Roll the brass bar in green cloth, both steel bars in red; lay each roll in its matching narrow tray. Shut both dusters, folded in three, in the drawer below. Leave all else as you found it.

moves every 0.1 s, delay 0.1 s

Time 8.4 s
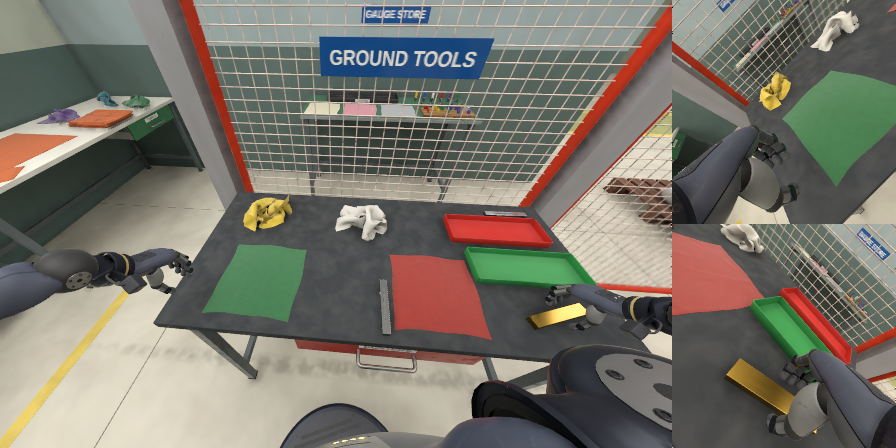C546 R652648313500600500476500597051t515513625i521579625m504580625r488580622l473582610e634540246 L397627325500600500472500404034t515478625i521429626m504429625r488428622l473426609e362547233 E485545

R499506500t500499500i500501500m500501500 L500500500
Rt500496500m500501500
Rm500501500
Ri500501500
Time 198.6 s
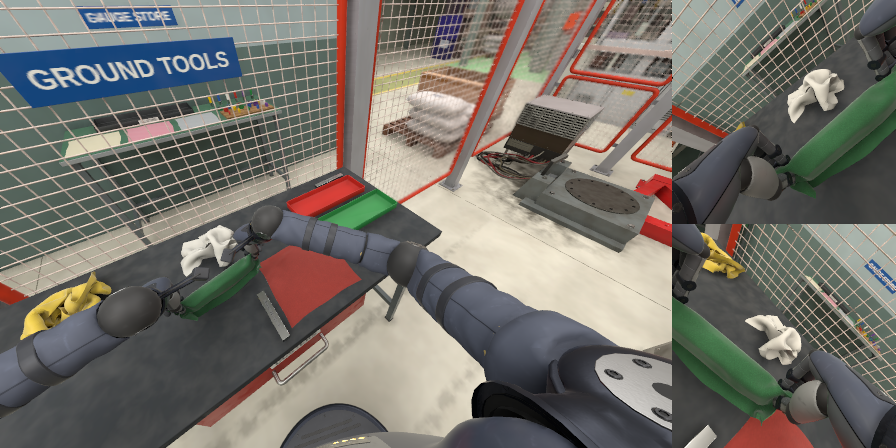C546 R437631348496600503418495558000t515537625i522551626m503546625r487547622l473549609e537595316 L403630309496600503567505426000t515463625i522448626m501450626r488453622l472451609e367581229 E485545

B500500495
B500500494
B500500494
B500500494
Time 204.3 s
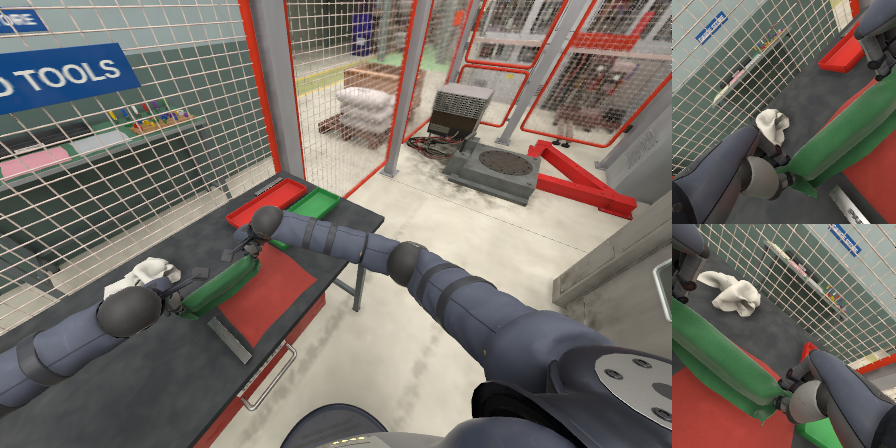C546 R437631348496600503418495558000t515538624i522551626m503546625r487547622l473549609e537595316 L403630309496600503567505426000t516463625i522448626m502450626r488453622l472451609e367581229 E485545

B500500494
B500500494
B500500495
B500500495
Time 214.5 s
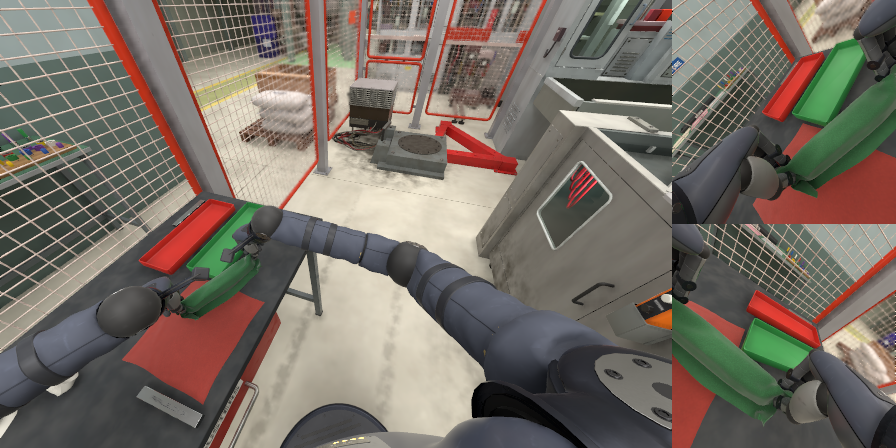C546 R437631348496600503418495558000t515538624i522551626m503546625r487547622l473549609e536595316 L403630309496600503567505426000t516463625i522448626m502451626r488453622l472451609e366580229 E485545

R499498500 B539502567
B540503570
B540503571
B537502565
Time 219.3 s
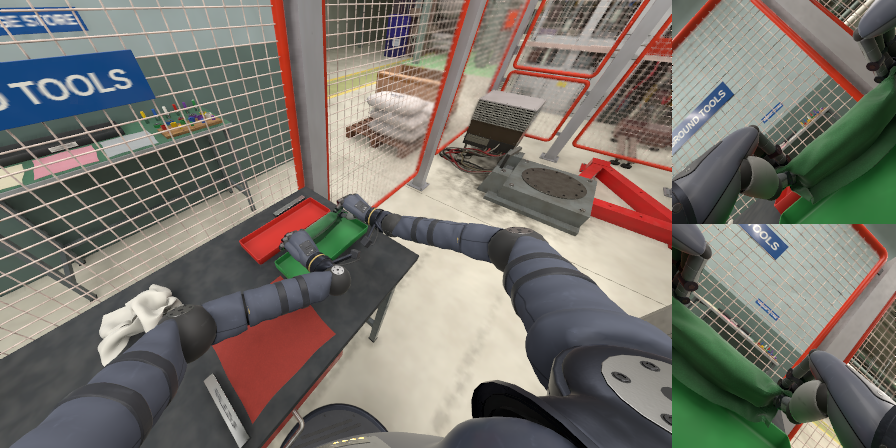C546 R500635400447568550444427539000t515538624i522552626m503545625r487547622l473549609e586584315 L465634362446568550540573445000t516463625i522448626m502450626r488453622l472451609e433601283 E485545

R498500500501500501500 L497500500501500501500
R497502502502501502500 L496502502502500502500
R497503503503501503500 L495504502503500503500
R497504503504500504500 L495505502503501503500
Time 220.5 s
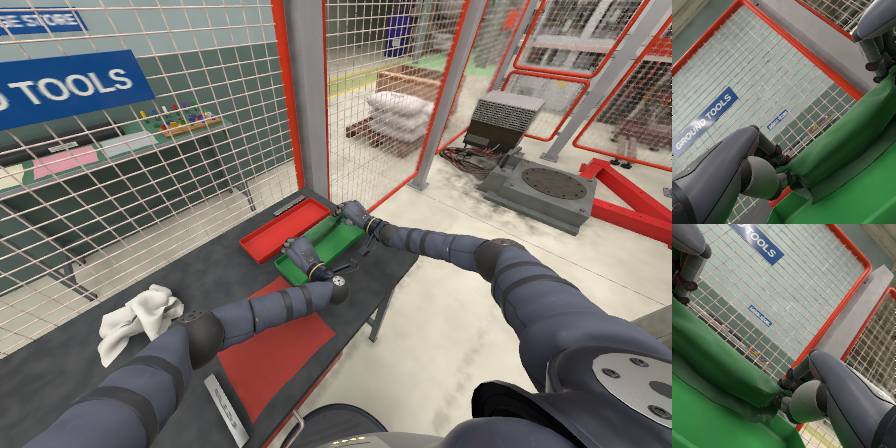C546 R499640400443561555450421535000t515538624i522552626m503545625r487547622l473549609e582591314 L464640362442560555534579449000t516463625i522448626m502450626r488453622l472451609e436604281 E485545

R506500495497500497500 L505501494497500497500
R505500494497500496500 L504501494497500497500
R505500495497500496500 L504501494497500496500
R505500496495500495500 L503501495495500495500
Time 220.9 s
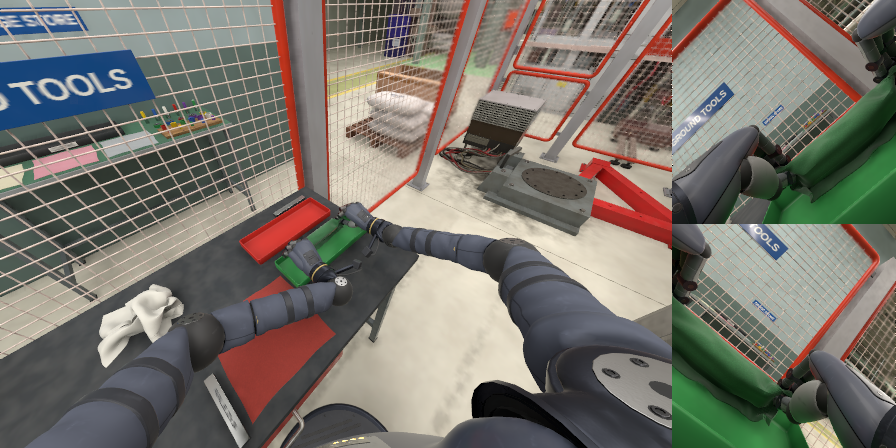C546 R502642398446567552445426539000t515538624i522552626m503545625r487547622l473549609e586589313 L467641360446567551539574445000t516463625i522448626m502450626r488453622l472451609e436605281 E485545

R505500496494500493500 L503501496494500493500
R504501496493500492500 L503501496493500492500
R503501496493500492500 L502501495493500492500
R504501496493500492500 L502501496493500492500
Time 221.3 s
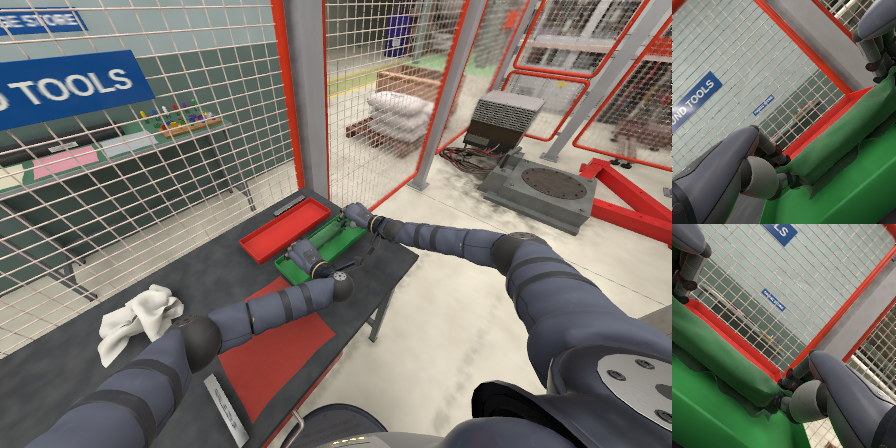C546 R503643397453576545439435545000t515538624i522552626m503545625r487547622l473549609e588586313 L468643359453576545546564439000t516463625i522448626m502450626r488453622l472451609e435605280 E485545

R503501497492499492500 L502501496493500492500
R502500497492499492500 L502501497493500492500
R502500498493500492500 L502501497493500492500
R502501497492500492500 L501502497492500492500
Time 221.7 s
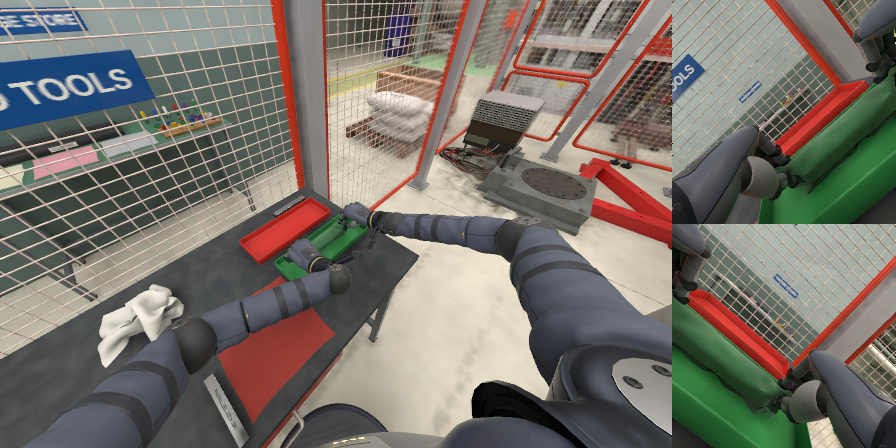C546 R505645395462585536432448551000t515538624i522552626m503545625r487547622l473549609e588578316 L470644357463586536553551432000t516463625i522448626m502451626r488453622l472451609e433605280 E485545

R501501497492500492500 L501501498492500492500
R501500498493500491500 L500501498493500492500
R501501498493500491500 L501501498493500492500
R502501498492500492500 L501501498493500492500
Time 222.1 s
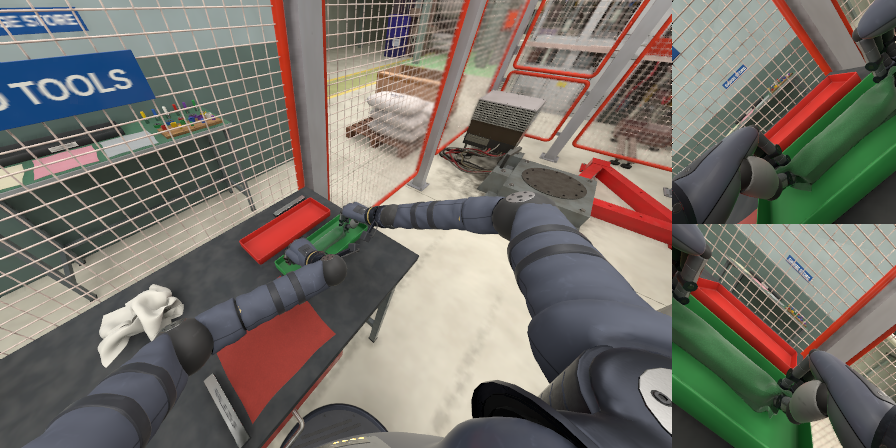C546 R506647394475594525426465557000t515539624i522552626m503545625r487547622l473549609e581564323 L471646357475594524559534427000t516463625i522448626m502451626r488453622l472451609e431606279 E485545

R502502498492500492500 L501501498493500492500
R502501499493500492500 L501501498493500492500
R502501498494500492500e473477508 L501501498494500493500
R502501498494500493500 L501502498495500494500
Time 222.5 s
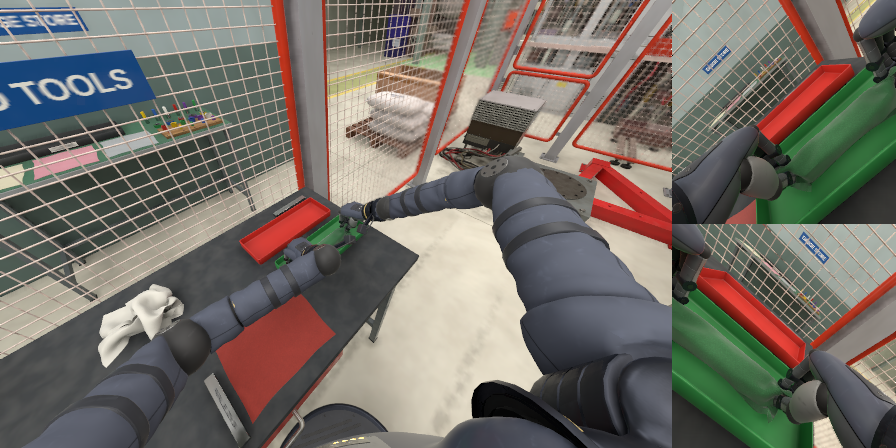C546 R507648394486598514422480560000t515539624i522552626m503545624r487547622l473549609e569552328 L472647356486598514562519424000t516463625i522448626m502451626r488453622l472451609e431606279 E485545

R502501498495500494500 L501502498495500495500
R501501499495500495500 L501501499495500496500
R501501499496500496500 L501501499496500496500
R501501499
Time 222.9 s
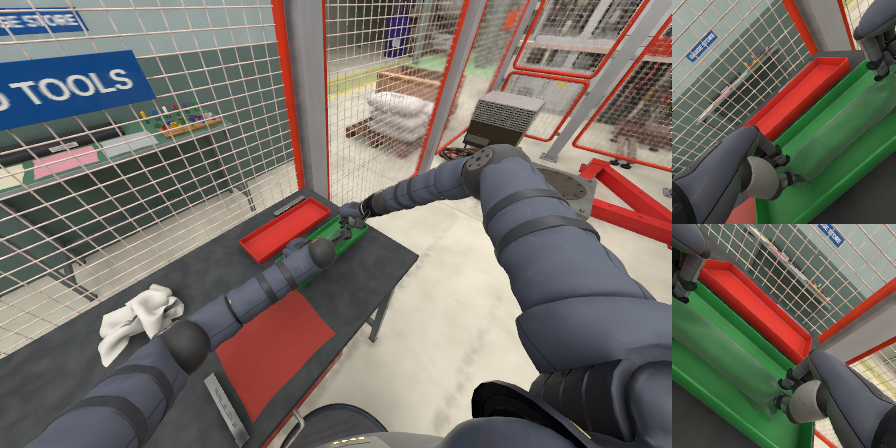C546 R508649393493599508421489561000t515539624i522552626m503545624r487547622l473549609e565549329 L472648355492599508563511423000t516463625i522448626m502451626r488453622l472451609e430606279 E485545

R500500499499500499500 L500500499
hold
hold
R500502500 L499502500
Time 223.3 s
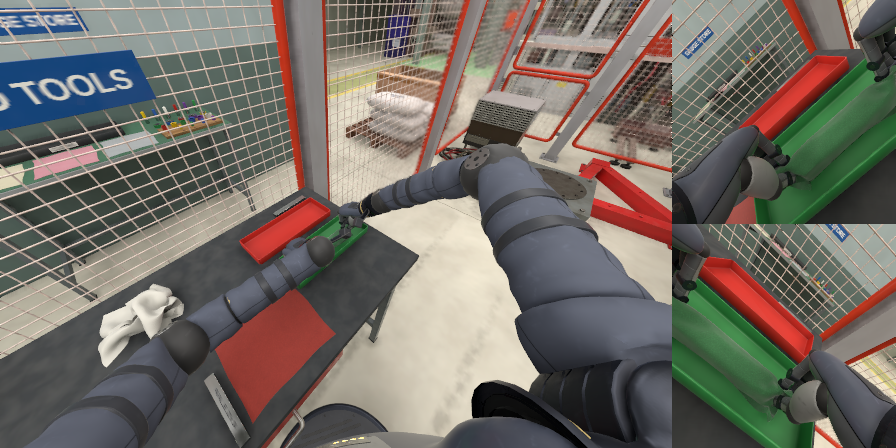C546 R508649393494600507421492561000t515539624i522552626m503545624r487547622l473549609e564549329 L472648355494600507563509423000t516463625i522448626m502451626r488453622l472451609e430606279 E485545

R499503501 L499503501
L499502501
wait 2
Rt504530485i497480490m502495496r500502500l499502500 L499501500t503467484i497520490m503508495r500498500l500498500
Rt502513494i498494497m501505500r499510501l497510501 Lt501485493i498505497m502498498r499494500l499493501
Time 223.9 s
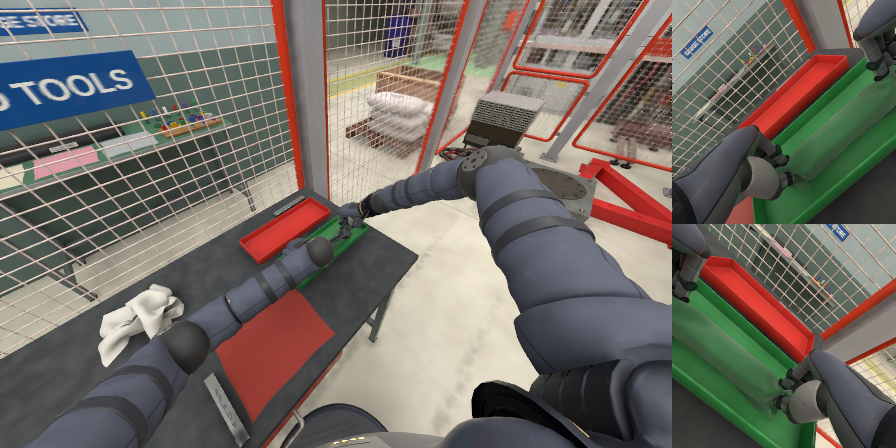C546 R507650393494600506421492561000t515539624i522552626m503545624r487547622l473549609e563550329 L472649356494600507563509423000t516463625i522448626m502451626r488453622l472451609e430606279 E485545

Rt500493499i499511500m501519501r500515500l499517501 Lt499506499i499489499m501487500r499485501l499482501
Rt500485501i499515500m500522501r500517500l501517500 Lt499514500i500485500m501480501r500483500l500481500
Rt500482501i499517499m501520500l501513499 Lt499516501i500483499m501483500l501487499
Rt500488501i500511499m501511500r500509500l501508499 L500500500m501490500r501492499l501494499
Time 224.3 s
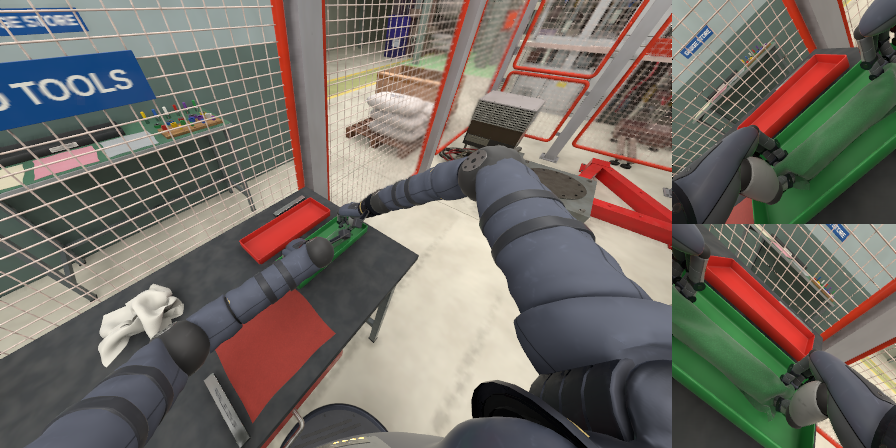C546 R508650393494600506421492561010t515535623i521560626m504560625r487561622l471564610e563550329 L472649356494600507563509423012t515466623i521440625m503439626r487440622l471436610e430606279 E485545

Rt500496500i500504499m500503500 Lt500504500i500496499m501498499r500494500l501496499
Lm500501500
Ri500499500 Lt500499500i500502500
hold
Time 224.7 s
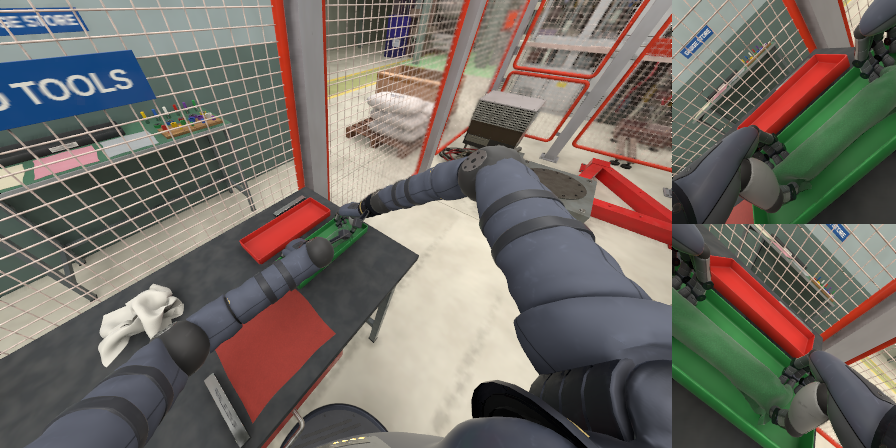C546 R507650393494600506421492561031t515524624i521570625m504570625r487569622l472571609e563550329 L472649356494600507563509423032t515477624i521430625m504430625r487431622l473428609e430606279 E485545

hold
Rt500503500r500496500l500496500
Rt500508499i500497500m500498500
Rt501510498i500496499r500496500l500496500 L501500499
Rm500497499r500497500l500497500
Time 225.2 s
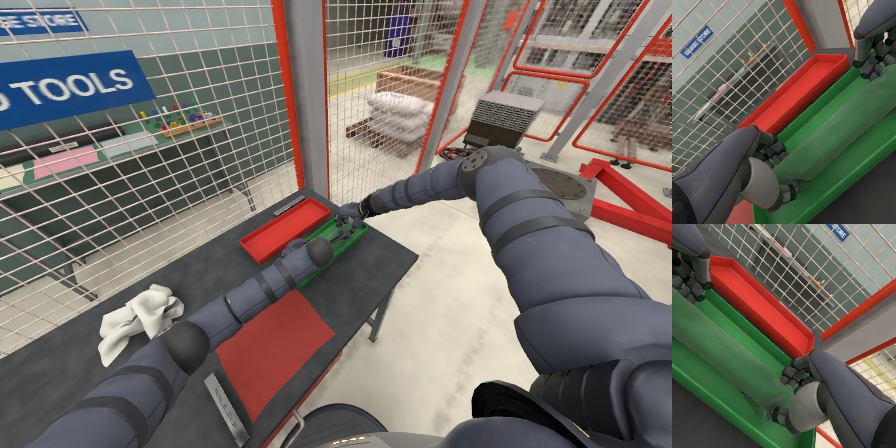C546 R507650393494600506421492561023t515530623i521567625m504568625r487566622l472568609e563550329 L472649356494600507563509423030t515476624i521431625m504430626r487430622l473428609e430607279 E485545

Rt500502500i500498500m500498500r500497500l500497500
Rt500498501i500500501
Rt499496501
Rt500498501r500498500l500498500
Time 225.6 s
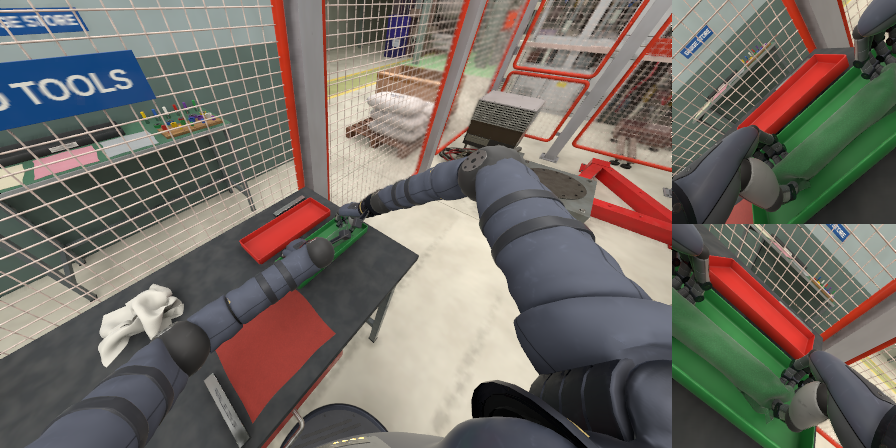C546 R507650393494600506421492561021t515531623i521566625m504566625r487563622l472565609e563550329 L472649355494600507563509423030t515476624i521431625m504430626r487430622l473428609e430607279 E485545

Rm500499500
Rt500499500
Rr500499500l500499500 L500499500
R500498500i500499500 L499497499
R501495501 L499495499
R502493502 L498493498
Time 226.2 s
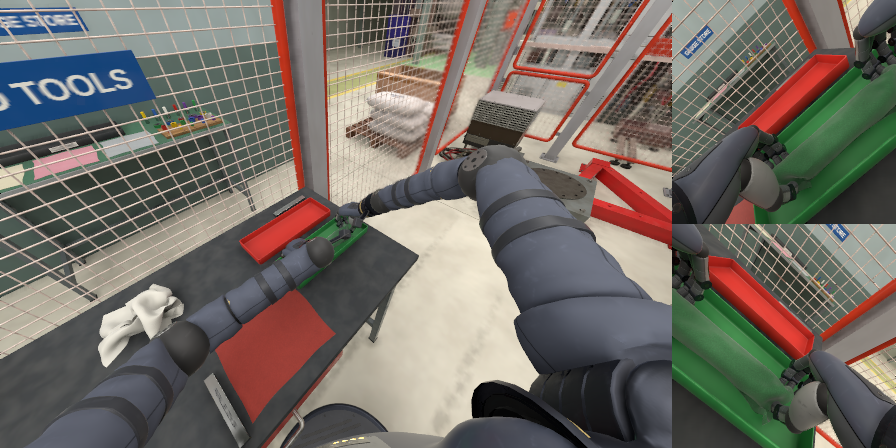C546 R507649393494600506421492561021t515529624i521566625m504566625r487561622l472563609e563550329 L472649355494600507563509423030t515476624i521431625m504430626r487430622l473428609e430606278 E485545

R502491502t500500501 L498491498
R502490502 L498490498
R502488502t500495501i500504500m500504500r500509500l501509500 L498488497e494495503
R502487502t500495500 L498487496
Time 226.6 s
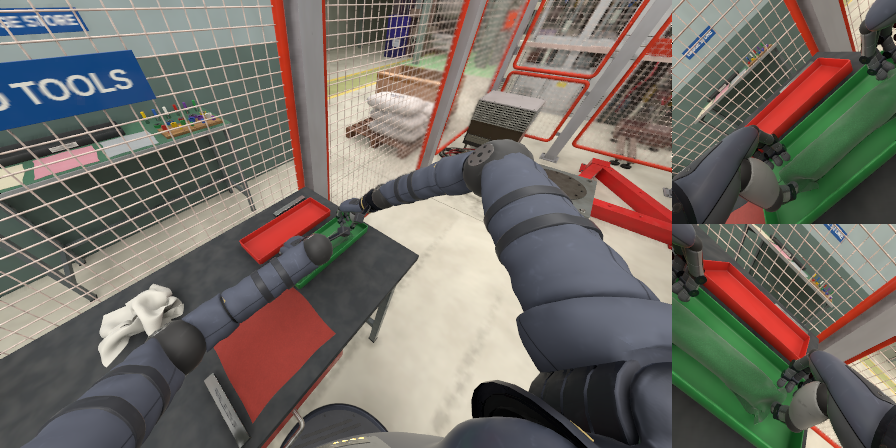C546 R509644395494600506421492561022t515529625i521566625m504566625r487562622l472564609e565547329 L471644354494600507563509423030t515476624i521431625m504430626r487430622l473428609e428605279 E485545

R503485502 L497485496
R504483501l500503500 L496483495
R503483501 L497483494
R502486501 L498486495
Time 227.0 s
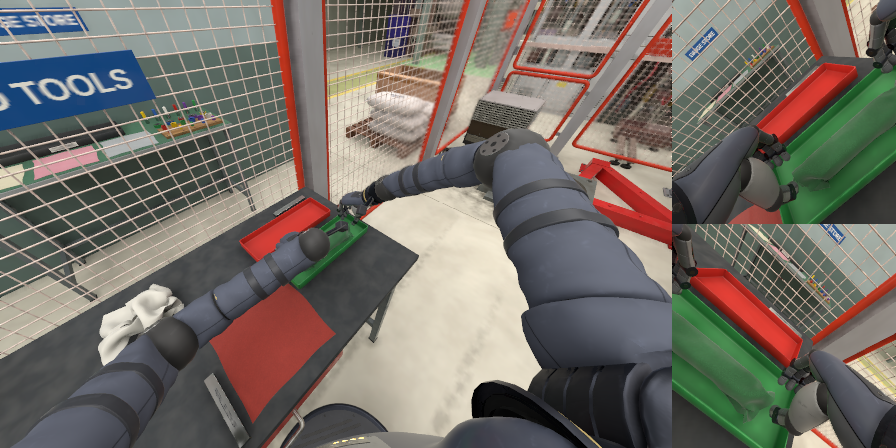C546 R510638395494600507421491561030t515524624i521569625m504569625r487570622l473572609e567543328 L470638352494600507563509423030t515476624i521431625m504430626r487430622l473428609e426604280 E485545

R502490501 L498491497
L499496499
hold
hold
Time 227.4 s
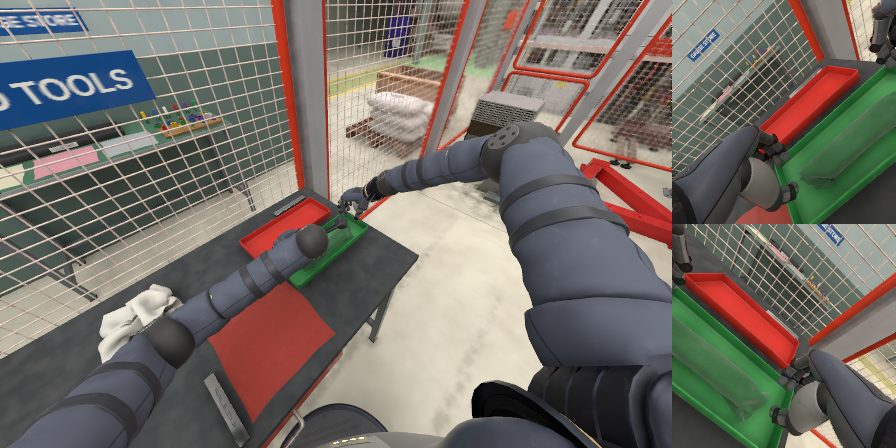C546 R510635396494600507421492561030t515524624i521569625m504569625r487570622l473572609e568540328 L469634351494600507563509423030t515476624i521431625m504430626r487430622l473428609e425603280 E485545

R499498501500501500500 L496496493499503500500
R498496501 L491492484499507500500
R495494501 L487490478499510499500
R493494501499501500500 L485489475499512499500
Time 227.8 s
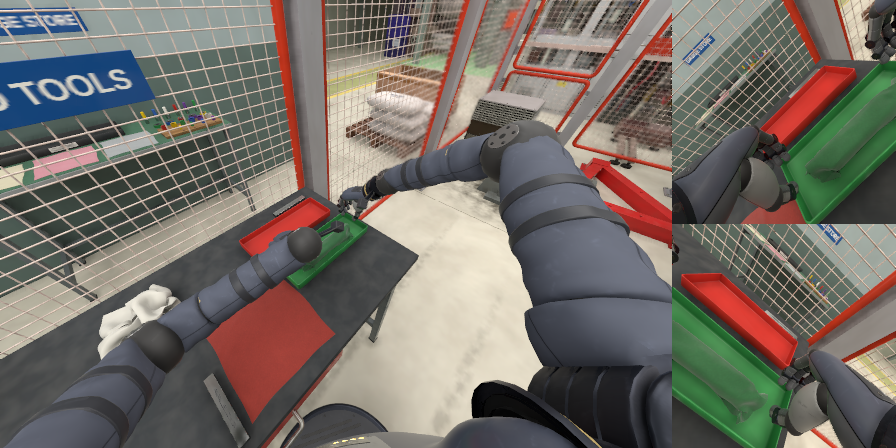C546 R510634396494600506422492561030t515524624i521569625m504569625r487570622l473572609e568540328 L466632347494600506558508419030t515476624i521431625m504430626r487430622l473428609e420604278 E485545

R493494502 L484489474499512499500e466497485
R493495502499500499500 L483489475499512499500
R492495503499500499500 L483490476499512500500
R490495503499501500500 L483491475499512500500
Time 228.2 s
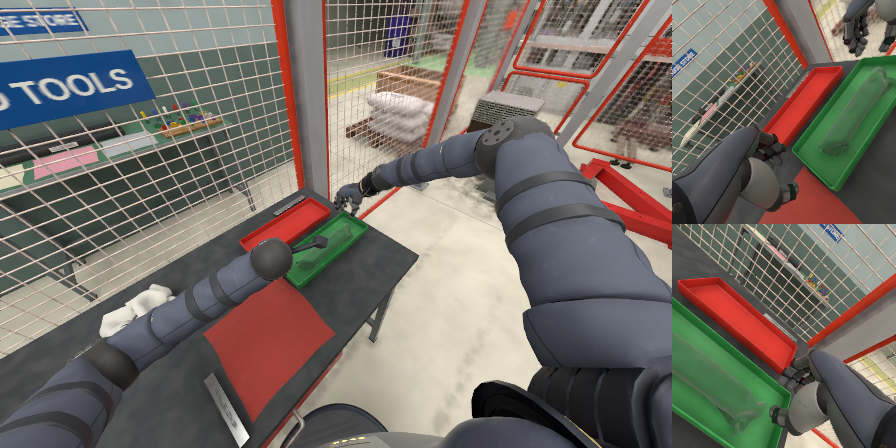C546 R507631397495600505422493562030t515524624i521569625m504569625r487570622l473572609e565538328 L459627335497600506541507409030t515476624i521431625m504430626r487430622l473428609e406603271 E485545

R489496502499501500500 L482492476499512499500
R490496502 L480493476498512499500
R489497502499501499500 L479494477498511499500
R488498503499502499500 L480495477498511500500
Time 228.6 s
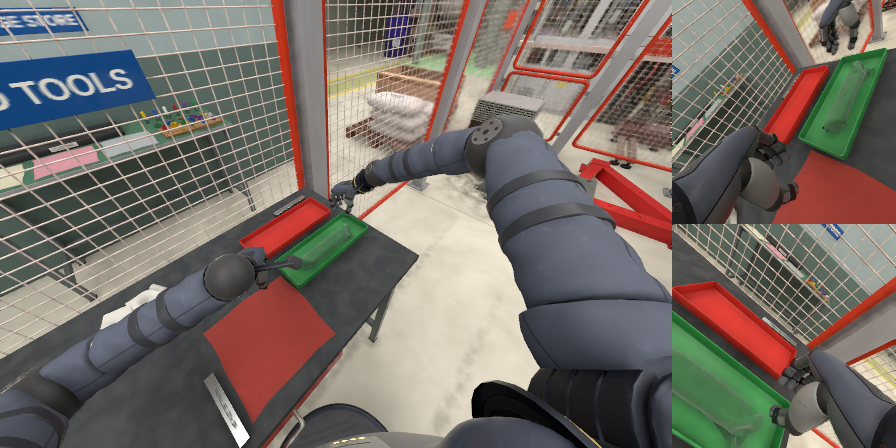C546 R501629398496600503423495564030t515524624i521569625m504569625r487570622l473572609e560538329 L450623323499600505522505403030t515476624i521431625m504430626r487430622l473428609e389600258 E485545

R487498503499501499500 L479496477498511500500
R485498503499501498500 L479496478498511500500e470481470
R483498503499502498500 L479496478498510499500
R482498503499502499500 L479497478497510499500
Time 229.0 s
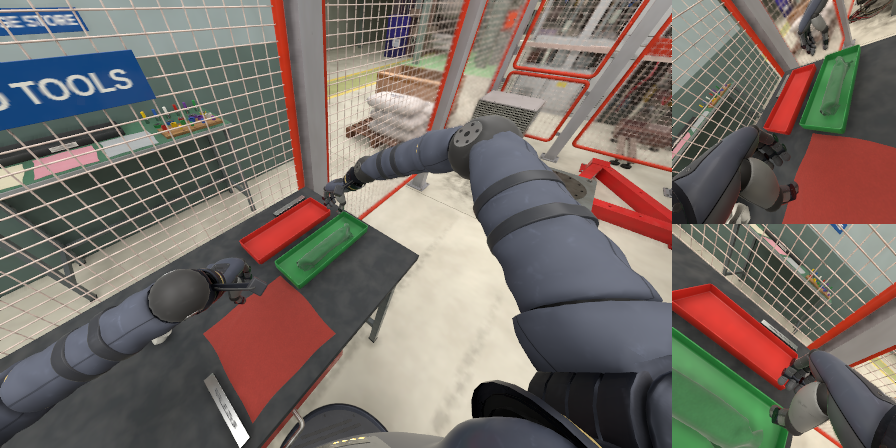C546 R496629399498600502424498565030t515524624i521569625m504569625r487570622l473572609e555539329 L442622314499600503507503400030t515476624i521431625m504430626r487430622l473428609e379595248 E485545

R485498502499501499500 L482498481498508500500
R489499502 L487498486499506500500
R495500501 L494499493
L499500498499501500500
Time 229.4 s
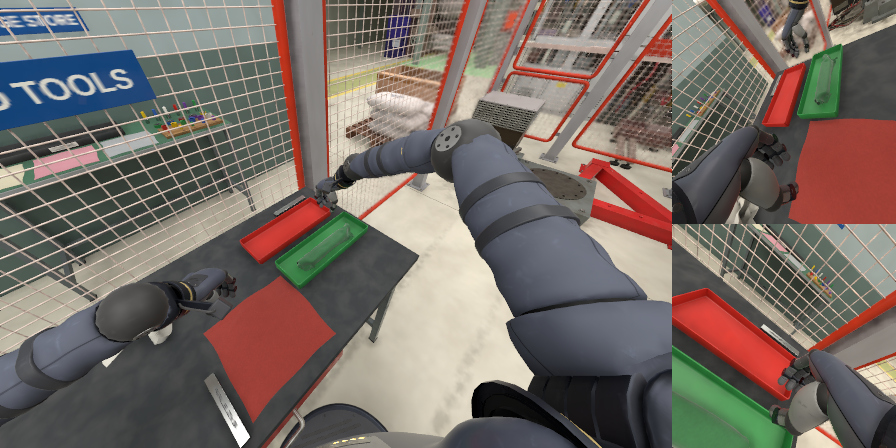C546 R490628400500600500425499566030t515524624i521569625m504569625r487570622l473572609e548540329 L435621307500600500496500400030t515476624i521431625m504430626r487430622l473428609e370587235 E485545

hold
hold
hold
hold
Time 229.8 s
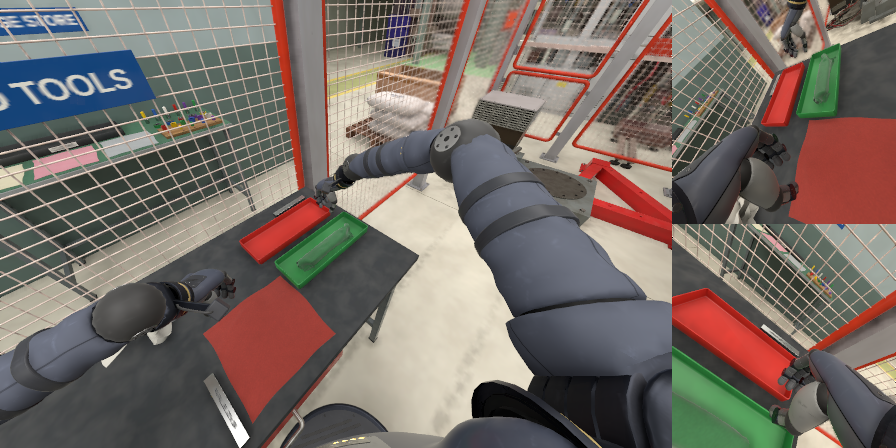C546 R490628400499600501425499566030t515524624i521569625m504569625r487570622l473572609e548540329 L435621307500600500496500400030t515476624i521431625m504430626r487430622l473428609e370586234 E485545

R502500500
R504500501500501499500 L500500499 B500500503
R505500501 L498500498500499500500 B500500507
R505500500500501500500 L496500497 B500500511
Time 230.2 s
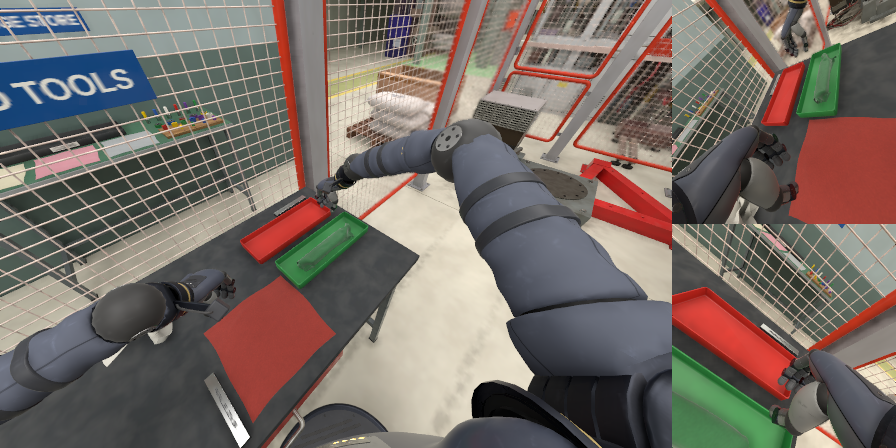C546 R491628401500600501426500567030t515524624i521569625m504569625r487570622l473572609e549540329 L435621306500600500496500400030t515476624i521431625m504430626r487430622l473428609e370586234 E485545

R507499499e510501501 L495500496500499500500 B500500514
R511499500500502500500e513500500 L495500496500498500500 B500500517
R516500501500503500500e513499500 L496499497 B500500518
R520500501500503500500e516499500 L497499498500499500500 B499500520
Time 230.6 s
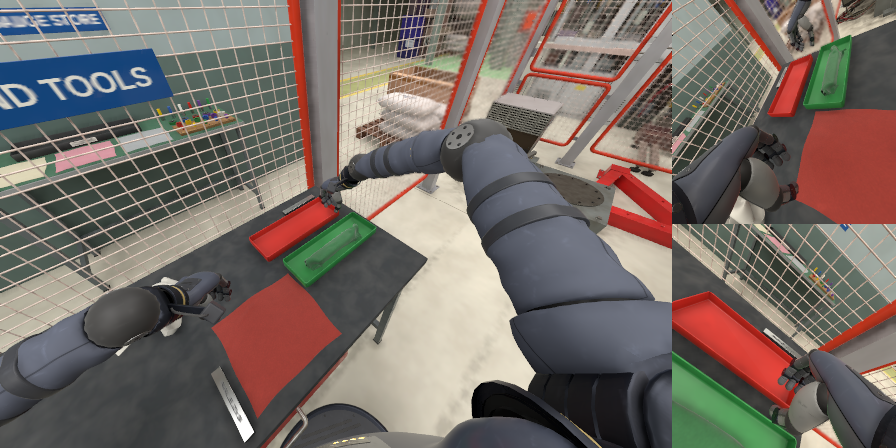C546 R496628401500600501428500569030t515524624i521569625m504569625r487570622l473572609e554539329 L433621305500600500498500400030t515476624i521431625m504430626r487430622l473428609e369584231 E485545

R523500500500503500500e518497499 L498500498 B499500521
R524499499500504500500e519496498 L498500498 B500500522
R524499499500504500500e519497498 L498500498500499500500 B500500521
R525500499499504500500e520499498 L500500500 B500500520
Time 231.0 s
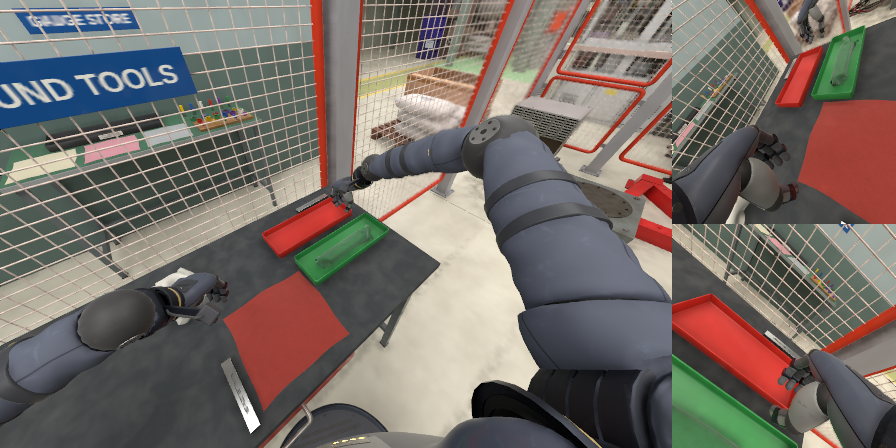C546 R507628401500600501432500573030t515524624i521569625m504569625r487570622l473572609e562538328 L432621304500600500499500400030t515476624i521431625m504430626r487430622l473428609e368584230 E485545

R526500499499504500500e521498496 L501500501500500500500 B500500519
R525500499500504500500e518497496 L502500501500501500500 B500500516
R523500498500503500500e517498496 L503500501 B499500513
R520500498500503500500e515498496 L503500502500501500500 B499500511
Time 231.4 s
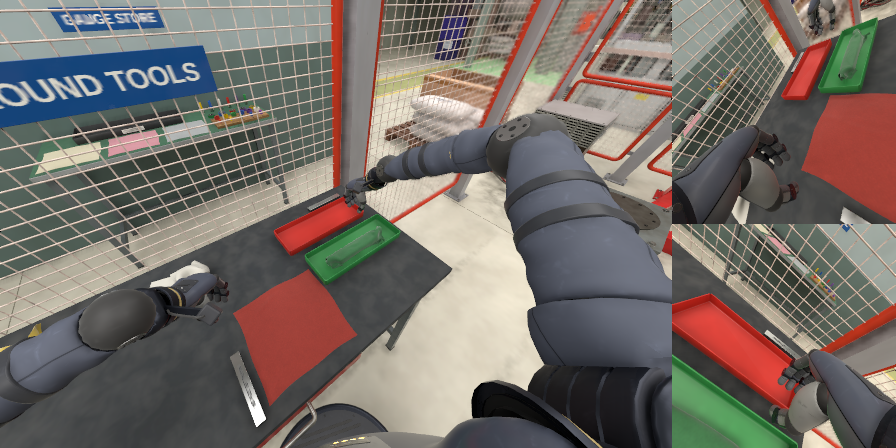C546 R518628400500600500436500577030t515524624i521569625m504569625r487570622l473572609e571537327 L432621304500600500499500400030t515476624i521431625m504430626r487430622l473428609e368584231 E485545

R517500498500503500500 L504500503 B500500509
R512500499500502500500 L504500503500501500500 B500500505
R510500500500502500500 L504500504500502500500
R510500499 L504499504
